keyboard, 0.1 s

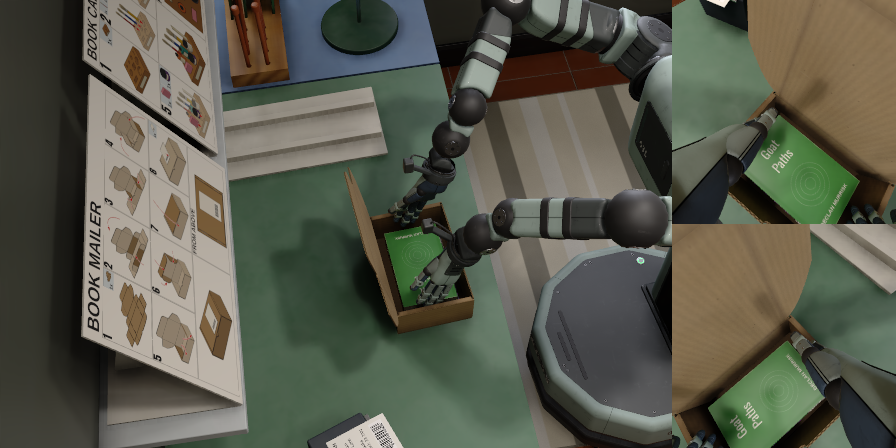R 55 1534 998, -9 57 -82, -40 73 55, 23, tips 47 87 63, 22 120 81, 3 126 90, -15 122 82. L 68 1534 937, -38 58 72, 17 -72 67, 26, tips 46 -87 63, 22 -121 81, 4 -129 85, -15 -121 82. Base. Camera 1653, -6 83 55, 100 7 0

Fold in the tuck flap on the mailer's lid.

R> d1 r17 w1 L> r17 x1 index 0 -1 -1
